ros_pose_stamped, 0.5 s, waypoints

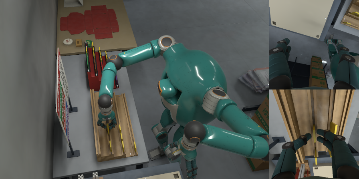R 505 -24 906, -1 -1 -100, -97 25 1, 14, tips 0 -16 145, 12 15 147, -12 15 147. L 332 407 1154, 0 0 -100, 0 -100 0, 126, tips 0 75 145, 12 -74 147, -12 -74 147. Base. Camera 717 689 2083, -30 -58 -76, -90 42 4
right_pose: {position: {x: 0.5049, y: -0.0235, z: 0.9059}, orientation: {x: 0.611, y: -0.792, z: -0.001, w: 0.008}}
right_gripper: {position: 0.0140}
right_thumb: {thumb_x: 0.0000, thumb_y: -0.0164, thumb_z: 0.1450}
right_index: {index_x: 0.0115, index_y: 0.0146, index_z: 0.1466}
right_middle: {middle_x: -0.0115, middle_y: 0.0148, middle_z: 0.1467}
left_pose: {position: {x: 0.3320, y: 0.4070, z: 1.1543}, orientation: {x: 1.000, y: 0.000, z: 0.002, w: 0.000}}
left_gripper: {position: 0.1261}
left_thumb: {thumb_x: 0.0000, thumb_y: 0.0751, thumb_z: 0.1454}
left_index: {index_x: 0.0115, index_y: -0.0741, index_z: 0.1465}
left_middle: {middle_x: -0.0115, middle_y: -0.0741, middle_z: 0.1465}
base: {forward: 0.0000, left: 0.0000, turn_left: 0.000}

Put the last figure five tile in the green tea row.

right_pose: {position: {x: 0.5051, y: -0.0227, z: 0.8987}, orientation: {x: 0.611, y: -0.792, z: -0.001, w: 0.007}}
right_gripper: {position: 0.0000}
right_thumb: {thumb_x: 0.0000, thumb_y: -0.0090, thumb_z: 0.1452}
right_index: {index_x: 0.0115, index_y: 0.0054, index_z: 0.1467}
right_middle: {middle_x: -0.0115, middle_y: 0.0056, middle_z: 0.1467}
left_pose: {position: {x: 0.3316, y: 0.4072, z: 1.1546}, orientation: {x: 1.000, y: 0.000, z: 0.002, w: 0.000}}
base: {forward: -0.0002, left: 0.0000, turn_left: 0.000}
